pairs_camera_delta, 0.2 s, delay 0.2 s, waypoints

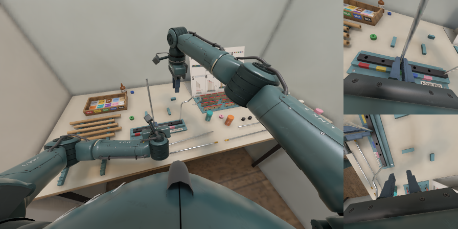R 20 -130 561, -1 70 71, -25 -69 68, 30. L -86 51 567, -22 -28 93, 97 -19 18, 7. Base. Head 3 46. Camera 1288, 0 -70 -71

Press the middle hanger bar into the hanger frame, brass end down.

R: position x=+0 y=+0 z=+1 rotation rx=-0.1 ry=+0.1 rz=-0.1 | L: position x=+0 y=+8 z=+8 rotation rx=-1.1 ry=+0.1 rz=+0.1 grip=-7 | base forward=+0 left=+0 turn_left=+0.0 | head pan=+0.2 tilt=-0.1
